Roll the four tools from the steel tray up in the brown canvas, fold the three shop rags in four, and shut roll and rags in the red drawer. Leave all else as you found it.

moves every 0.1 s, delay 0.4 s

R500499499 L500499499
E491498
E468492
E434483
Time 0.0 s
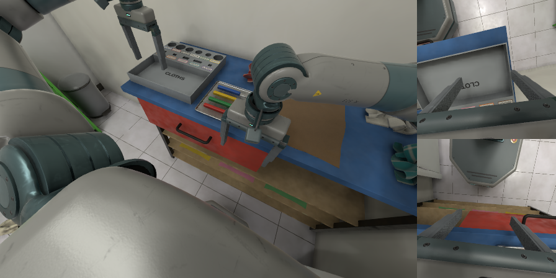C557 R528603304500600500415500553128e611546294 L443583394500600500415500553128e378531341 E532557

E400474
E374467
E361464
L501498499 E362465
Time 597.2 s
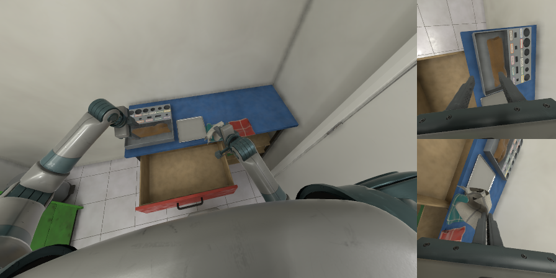C558 R511659364466556575466418546004e581654251 L408659358495594534481466592063e368615265 E488558

R497506495496505498500e499499511
R493513491493509497500e474506504
R489518488490513495500e453510498
R487521486488515494500e443511496
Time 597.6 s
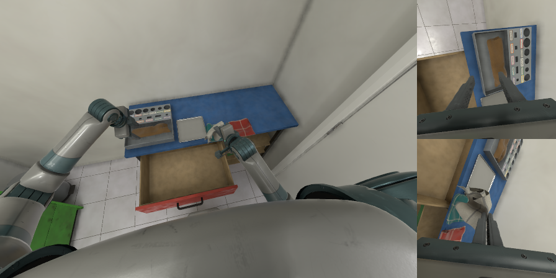C558 R511659364466556576466418546004e584653253 L408659359495594534481466592063e368615265 E488558

R487521485488516494500
R488522485487516494500
R488521484487516494500
R488521484487516494500
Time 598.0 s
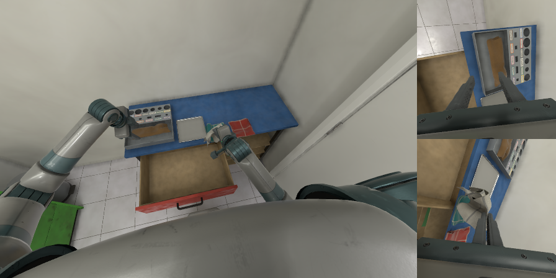C558 R509663362473561574467422553004e580654255 L408659358495594534481466592063e367615265 E488558

R487521483488516494500
R488522484488516494500
R491526489489512495500e464497504
R495531495491507496500e480498506
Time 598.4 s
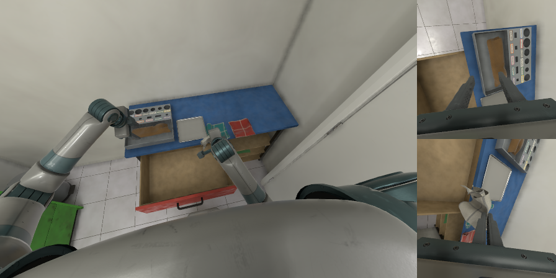C558 R505670358490572569473432568004e563656253 L408659358495594534481466592063e368615265 E488558

R499536500492503498500e493499507
R500539502493501499500e498500506
R500539502494500499500e499500507
R499539502494500499500e498499508
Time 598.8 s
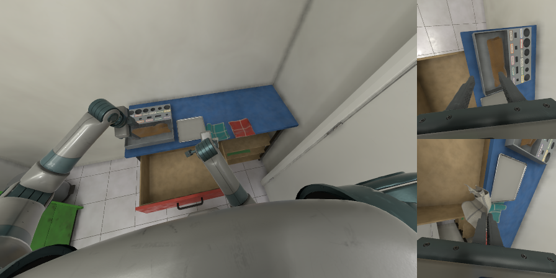C558 R502676354504580560480441579004e547656252 L408659358495594534481466592063e368615265 E488558

R499539502494500499500
R500539504494500499500
R500536505495500499495
R500533507
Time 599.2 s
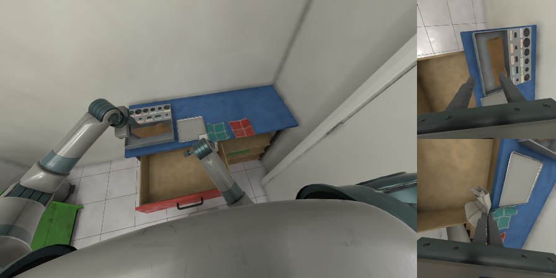C558 R501688354509585552482450584004e545655254 L408659358495594534481466592063e368615265 E488558

R499530508
R499529509e502500510
R499528510
R500527510
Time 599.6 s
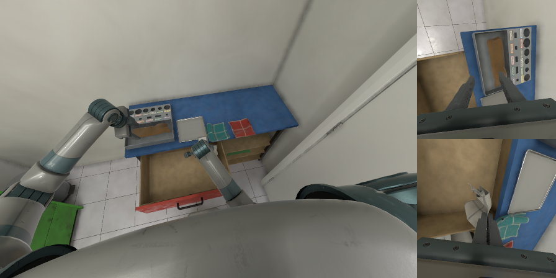C558 R500701356510588547481455587003e544655257 L408659358495594534481465592063e368615265 E488558

R500520507
hold
hold
hold
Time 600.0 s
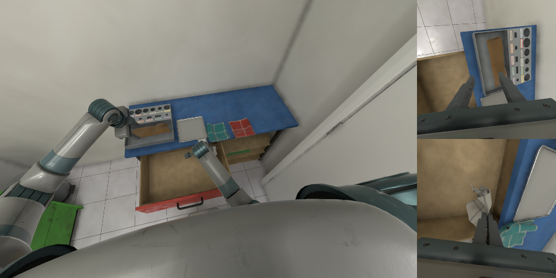C558 R500710358510588546481456588003e544655259 L408659358495594534481466592063e368615265 E488558

hold
hold
hold
hold
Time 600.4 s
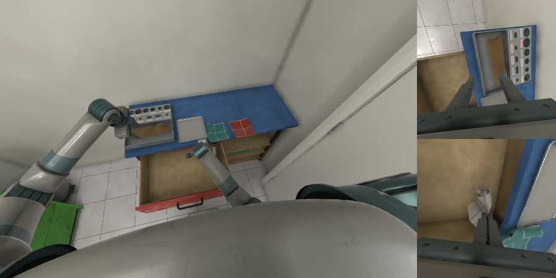C558 R499715360510588546481456588003e544654261 L408659358495594534481466592063e368614265 E488558

R502499500
hold
hold
hold
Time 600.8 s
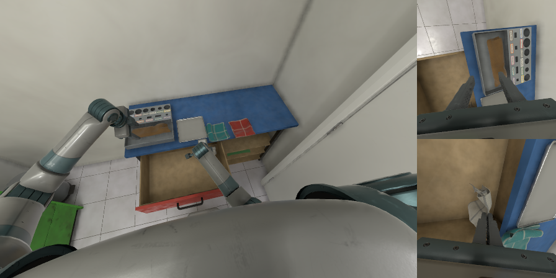C558 R499715360510588546481456588003e544654261 L408659358495594534481466592063e368614265 E488558

hold
hold
hold
hold
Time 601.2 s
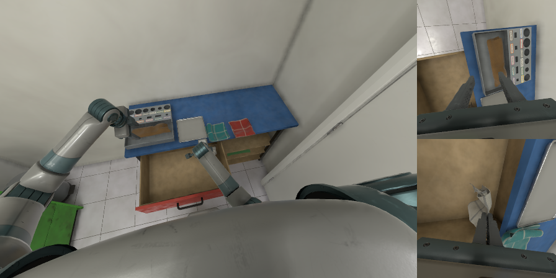C558 R500715360510588546481456588003e544654261 L408659358495594534481466592063e368614265 E488558

hold
hold
hold
hold
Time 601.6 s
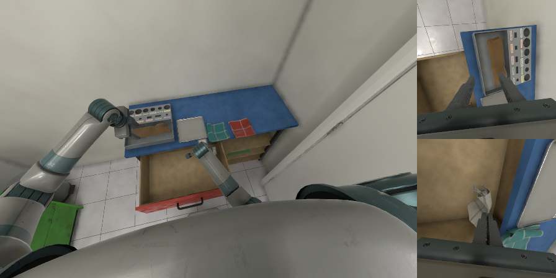C558 R500715360510588546481456588003e544654261 L408659358495594534481466592063e368614265 E488558

hold
hold
hold
hold
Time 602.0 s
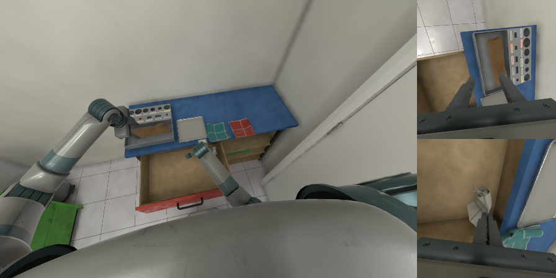C558 R500715360510588546481456588003e544654261 L408659358495594534481466592063e368614265 E488558

R500502504505500502500
R500505509509500503500
R500507513513499503500
R500507514515499504500
R500508515515499504500
R500508514515500504500
R499509510e505500499
R500511504
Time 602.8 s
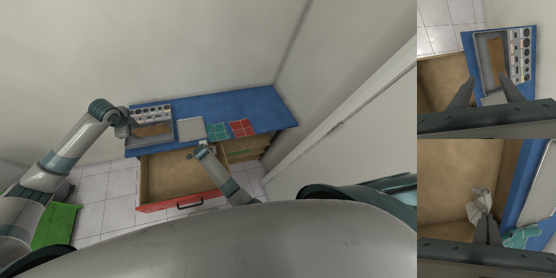C558 R499717363508585552482450585003e545655260 L408659358495594534481466592063e368614265 E488558

R500512500
R501513497
R503512491
R504510485498500500500
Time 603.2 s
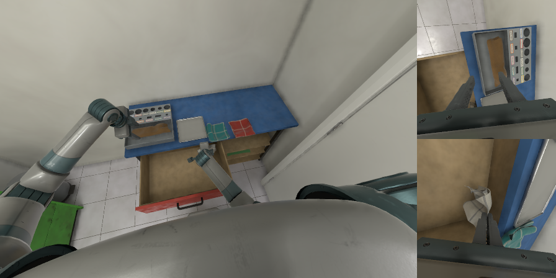C558 R499720367506577564484437576003e547655257 L408659358495594534481466592063e368614265 E488558

R505509480497500500500
R505508478496500499500
R505508478496500499500
R505508478496500499500
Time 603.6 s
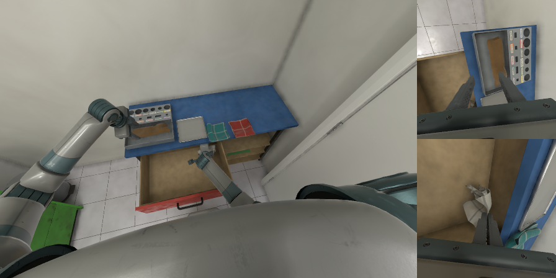C558 R499724367505575566484436575003e548655257 L408659358495594534481466592063e368614265 E488558

R505509479495500499500e504501493
R505509480494500499500e504500496
R505510480493500499500
R505510481493500499500
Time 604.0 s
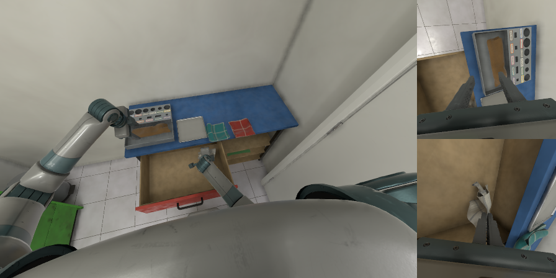C558 R500727361506578563483439577003e548656253 L408659358495594534481465592063e368615265 E488558

R505511481492500498500
R505510482493500498500
R504510482492500498500
R504510482493500499500
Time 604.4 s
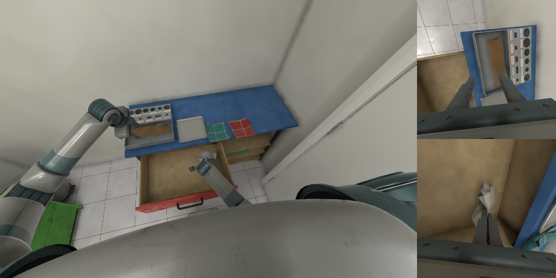C558 R502730355506581558483443581003e550656251 L408659358495594534481465592063e368615265 E488558

R504511482492500499500
R505513481491500498500
R504513481491500498500
R505514481490500498500e499500505
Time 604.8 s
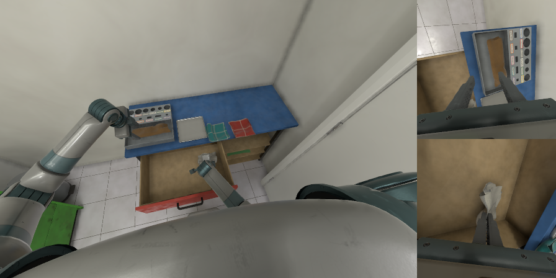C558 R503733349508585552482450585003e549656249 L408659359495594534481465592063e368615265 E488558

R504514481490500498500
R505514481490500498500
R504513482490500498500
R504513483490500498500
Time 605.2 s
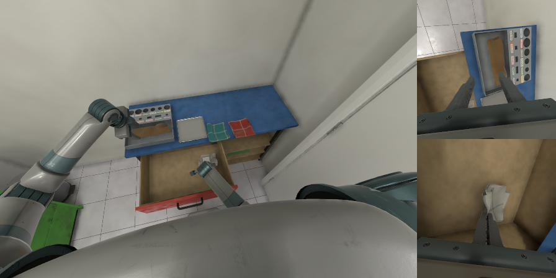C558 R504737344510589544481458589003e549656249 L408659359495594534481466592063e368615265 E488558

R503513485490500498500
R504513486491500498500
R503510490493500499500
hold
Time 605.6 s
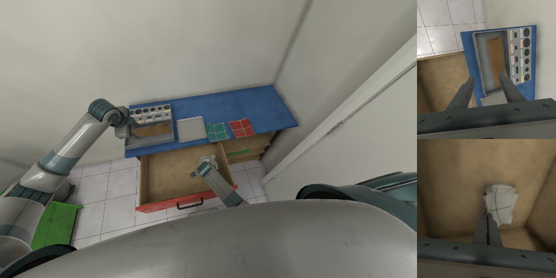C558 R505742338512593535480468593003e548656250 L408659358495594534481466592063e368615265 E488558

hold
hold
hold
hold
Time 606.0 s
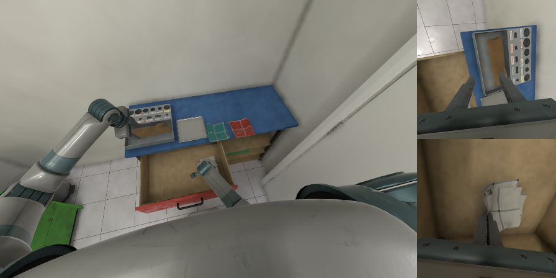C558 R506746334514596526479477595003e546655252 L408659358495594534481466592063e368615265 E488558

hold
R501503498
R501506497500500499511
R501506496499500499500
R500503498499500499514
R500499499498500499500
R501498499498500500514
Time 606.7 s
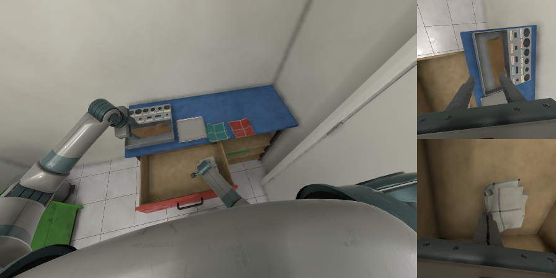C558 R506746333514596524479479596003e546655252 L408659359495594534481466592063e368615265 E488558

R501498499498500500500
R501498500498500500504
R501496500
R500494500
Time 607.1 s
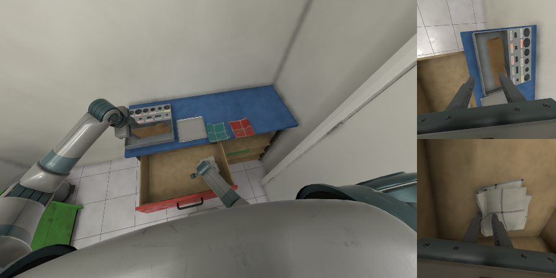C558 R506748332515596523479480596028e545655253 L408659358495594534481466592063e368615265 E488558

R500488500500500500500
R499482500501500500500e503501498
R499477501502500500500
R499474502502500501500
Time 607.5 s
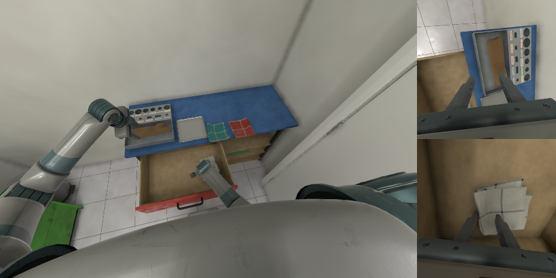C558 R506747333515597521479482596046e545655254 L408659358495594534481465592063e368615265 E488558

R499474502502500501500
R499475502502500501500
R500481501
hold
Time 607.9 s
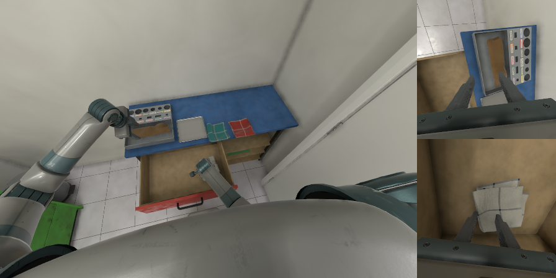C558 R506743333515596522479482596046e546655253 L408659358495594534481466592063e368615265 E488558

hold
hold
hold
R502484503503500501500 L500502504499500500504
